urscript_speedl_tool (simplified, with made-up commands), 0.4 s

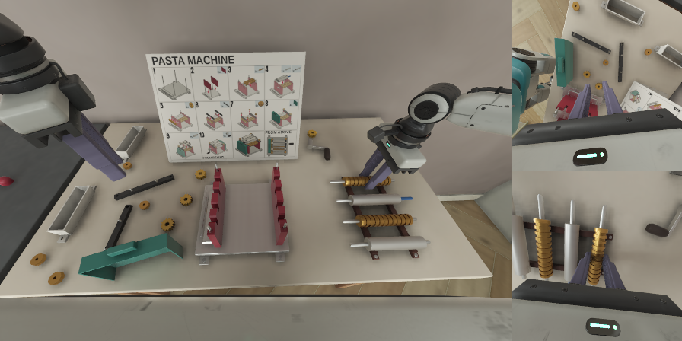R 338 460 310, 0 100 0, -3 0 100, 30. L -271 275 216, 0 100 0, -53 0 85, 29. Base. Head 0 53. Camera 493, 0 80 60, 100 0 0

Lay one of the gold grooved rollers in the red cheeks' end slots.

right: speedl(in_tool([0.072, -0.027, -0.161, 0.00, 0.00, 0.00]), a=5)
right: rq_move(255)
left: speedl(in_tool([0.000, 0.000, 0.000, 0.00, 0.00, 0.00]), a=5)
left: rq_move(197)
set_base([0.000, 0.000, 0.000])
set_head([0.00, 0.00])
